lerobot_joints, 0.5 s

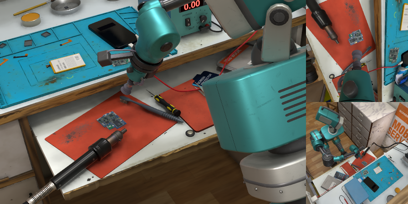R joints 135 8 -100 94 -104 61 -6, 446 128 106, 38 32 -87, 90 7 42, 40. Torso joints 273. Camera -422 440 772, 73 -32 -61, -44 -89 -7
{"j1.pos": 135.1, "j2.pos": 7.9, "j3.pos": -99.6, "j4.pos": 94.5, "j5.pos": -103.9, "j6.pos": 61.1, "j7.pos": -5.7, "grip.pos": 100, "t1.pos": 272.7}

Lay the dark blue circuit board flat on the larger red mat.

{"done": true}
